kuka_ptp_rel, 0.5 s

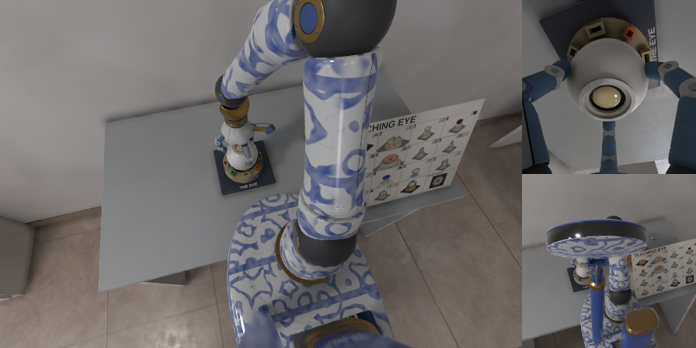R joints 9 23 28 127 -20 34 -98, 402 92 116, 0 0 -100, -67 74 0, 87, tips 0 -54 146, 44 25 146, -43 25 146. Torso joints 580. Base. Head -15 64. Camera -2 135 763, 43 -11 -90, -26 -97 0

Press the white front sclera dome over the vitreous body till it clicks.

PTP_REL {A1 0.30, A2 -0.91, A3 0.54, A4 -0.26, A5 0.43, A6 0.82, A7 -0.14}
GRIP(71.5)
SET_index({index_x -1.0, index_y 0.9, index_z 0.7})
SET_torso({t1 -0.9})
